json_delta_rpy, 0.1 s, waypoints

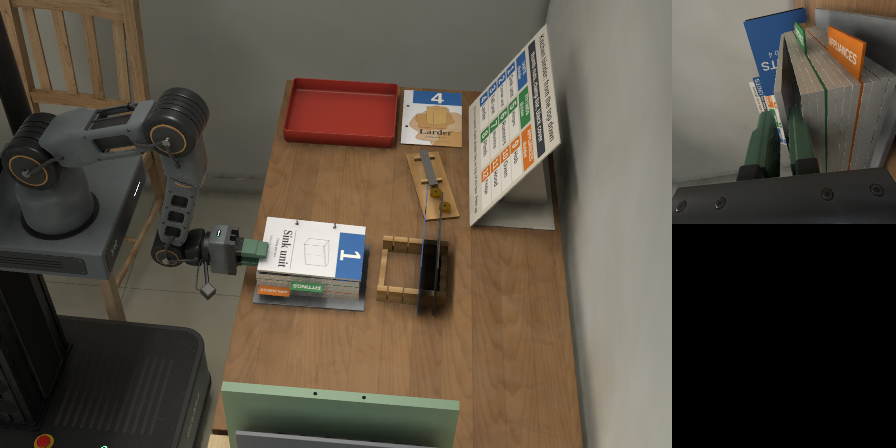R 479 -16 84, 100 3 -5, -5 -1 -100, 12. Base. Camera 772 -1216 1464, -8 68 -73, 99 12 0

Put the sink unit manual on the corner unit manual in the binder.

{"arm": {"position": {"x": -24.1, "y": -0.8, "z": 2.0}, "rotation": {"roll": -0.7, "pitch": -0.4, "yaw": -0.2}}, "base": {"forward": -0.1, "left": 0.0, "turn_left": 0.0}}
